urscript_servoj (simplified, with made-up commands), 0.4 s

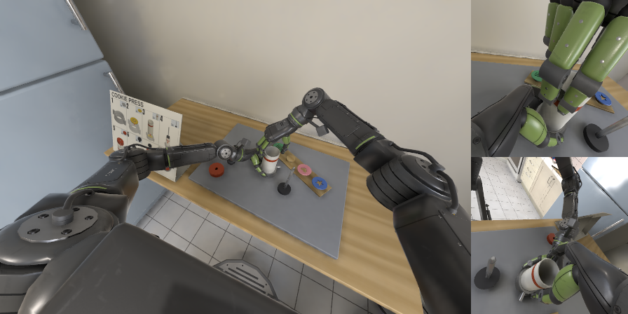R joints 81 0 -77 42 111 -85 -80, 527 60 138, -1 0 -100, -49 87 0, 67, tips 15 6 125, 24 88 125, 7 88 125, -10 40 66, -22 39 60. L joints 50 43 -73 89 83 -22 42, 528 63 37, -13 -77 -62, -99 11 6, 67, tips 16 -5 125, 24 -84 125, 7 -90 125, -10 -42 56, -22 -42 51. Torso joints 461. Base. Camera 96 33 586, 60 25 -76, 39 -92 0
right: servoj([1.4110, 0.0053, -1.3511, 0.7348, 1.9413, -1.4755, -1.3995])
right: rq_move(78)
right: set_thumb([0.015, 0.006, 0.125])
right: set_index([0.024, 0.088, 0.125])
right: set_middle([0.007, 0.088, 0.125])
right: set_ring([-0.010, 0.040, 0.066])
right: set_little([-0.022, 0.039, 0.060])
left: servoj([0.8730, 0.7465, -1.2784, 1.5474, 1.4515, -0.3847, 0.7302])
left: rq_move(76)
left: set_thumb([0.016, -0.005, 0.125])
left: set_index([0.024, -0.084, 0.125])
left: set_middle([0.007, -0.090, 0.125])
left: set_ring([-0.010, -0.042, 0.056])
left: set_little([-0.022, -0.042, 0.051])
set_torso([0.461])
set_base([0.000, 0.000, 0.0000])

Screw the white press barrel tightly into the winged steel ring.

right: servoj([1.4062, 0.0252, -1.3513, 0.7734, 1.9324, -1.4431, -1.3447])
right: rq_move(129)
right: set_thumb([0.015, 0.017, 0.125])
right: set_index([0.023, 0.076, 0.125])
right: set_middle([0.007, 0.076, 0.125])
right: set_little([-0.021, 0.040, 0.059])
left: servoj([0.8745, 0.7453, -1.2788, 1.5453, 1.4541, -0.3893, 0.7319])
left: rq_move(116)
left: set_thumb([0.019, -0.041, 0.119])
left: set_index([0.023, -0.067, 0.123])
left: set_middle([0.005, -0.072, 0.122])
left: set_ring([-0.010, -0.043, 0.056])
set_base([0.000, 0.000, 0.0003])
